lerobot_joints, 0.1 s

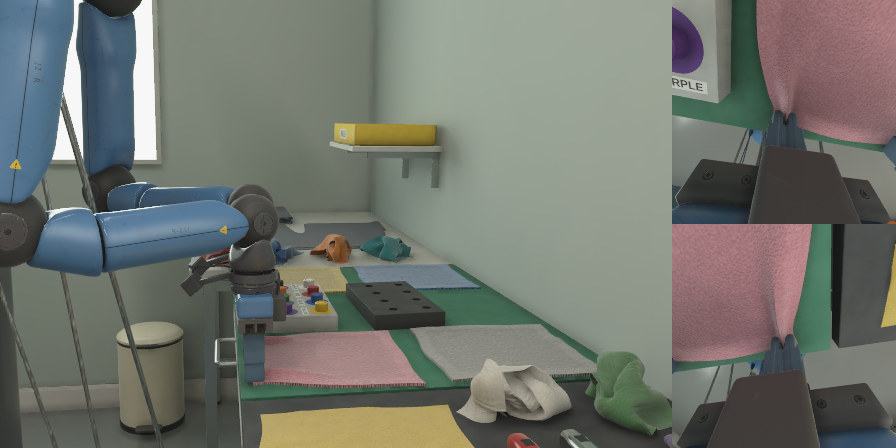R joints -22 -18 112 0 -94 22, 304 -125 815, 0 -1 -100, 0 -100 1, 4. L joints -39 -9 104 0 -95 40, 311 30 816, 0 1 -100, 1 -100 -1, 4. Torso joints 748. Base. Camera 246 -1070 1181, 18 97 -15, 98 -18 1
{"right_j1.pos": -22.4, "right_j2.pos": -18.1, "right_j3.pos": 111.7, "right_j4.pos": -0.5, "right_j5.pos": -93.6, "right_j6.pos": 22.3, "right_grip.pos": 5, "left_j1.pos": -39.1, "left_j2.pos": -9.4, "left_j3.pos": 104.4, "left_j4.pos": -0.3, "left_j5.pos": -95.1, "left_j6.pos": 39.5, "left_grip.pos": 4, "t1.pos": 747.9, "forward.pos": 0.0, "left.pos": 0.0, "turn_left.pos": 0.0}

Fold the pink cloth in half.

{"right_j1.pos": -22.3, "right_j2.pos": -17.9, "right_j3.pos": 112.0, "right_j4.pos": -0.1, "right_j5.pos": -94.1, "right_j6.pos": 22.2, "right_grip.pos": 0, "left_j1.pos": -39.0, "left_j2.pos": -9.2, "left_j3.pos": 104.8, "left_j4.pos": 0.0, "left_j5.pos": -95.7, "left_j6.pos": 39.3, "left_grip.pos": 0, "t1.pos": 747.7, "forward.pos": 0.0, "left.pos": 0.1, "turn_left.pos": 0.0}
